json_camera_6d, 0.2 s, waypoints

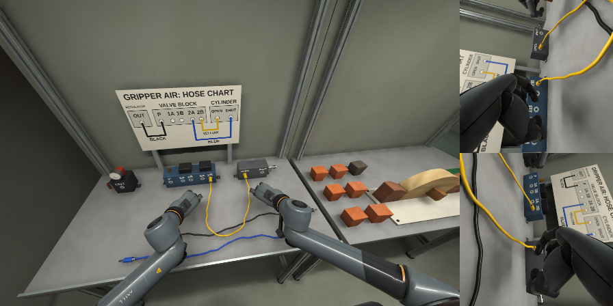R 148 180 682, 19 15 97, -84 -49 24, 14, tips 17 25 107, 26 68 109, 6 44 75, -13 40 67. L -177 208 645, -36 20 91, -68 62 -40, 14, tips 17 -25 107, 26 -68 109, 6 -44 75, -13 -40 66. Base. Camera 651, 0 -77 -64
{"right": {"position": [0.148, 0.180, 0.682], "rotation": [-0.510, 0.860, -0.027, -0.838, -0.489, 0.242], "gripper": 0.014, "thumb": [0.017, 0.025, 0.107], "index": [0.026, 0.068, 0.109], "middle": [0.006, 0.044, 0.075], "ring": [-0.013, 0.040, 0.067]}, "left": {"position": [-0.177, 0.208, 0.645], "rotation": [0.643, 0.761, 0.083, -0.676, 0.616, -0.404], "gripper": 0.014, "thumb": [0.017, -0.025, 0.107], "index": [0.026, -0.068, 0.109], "middle": [0.006, -0.044, 0.075], "ring": [-0.013, -0.040, 0.066]}, "base": [0.000, 0.000, 0.000]}

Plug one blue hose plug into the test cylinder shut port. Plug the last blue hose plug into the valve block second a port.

{"right": {"position": [0.166, 0.196, 0.669], "rotation": [-0.598, 0.801, 0.029, -0.748, -0.571, 0.339], "gripper": 0.015, "thumb": [0.017, 0.025, 0.107], "index": [0.026, 0.068, 0.109], "middle": [0.006, 0.044, 0.074], "ring": [-0.013, 0.040, 0.066]}, "left": {"position": [-0.203, 0.229, 0.628], "rotation": [0.709, 0.688, 0.157, -0.552, 0.679, -0.483], "gripper": 0.015, "thumb": [0.017, -0.025, 0.107], "index": [0.026, -0.068, 0.109], "middle": [0.006, -0.044, 0.074], "ring": [-0.013, -0.040, 0.066]}, "base": [0.000, 0.000, 0.000]}
